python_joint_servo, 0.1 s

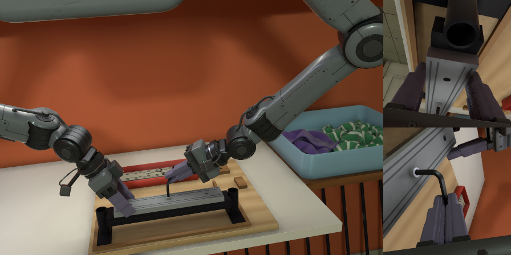R joints -9 51 -55 97 -12 15 101, 238 -119 134, 29 83 -48, 14 46 88, 5. L joints 21 35 -87 100 -25 -31 23, 196 1 95, -1 -50 -87, 100 -1 0, 54. Torso joints 759. Base. Camera -605 -45 590, 92 -15 -36, -18 -98 -6
right.servo_j([-0.151, 0.894, -0.964, 1.701, -0.203, 0.256, 1.766])
right.gripper.move(0.005)
left.servo_j([0.373, 0.610, -1.524, 1.751, -0.439, -0.549, 0.409])
left.gripper.move(0.054)
torso.move(0.759)
base.move(0.000, 0.000, 0.000)

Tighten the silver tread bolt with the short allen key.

right.servo_j([-0.294, 0.877, -0.908, 1.745, -0.025, 0.198, 1.801])
right.gripper.move(0.000)
left.servo_j([0.373, 0.610, -1.524, 1.750, -0.430, -0.545, 0.401])
left.gripper.move(0.044)
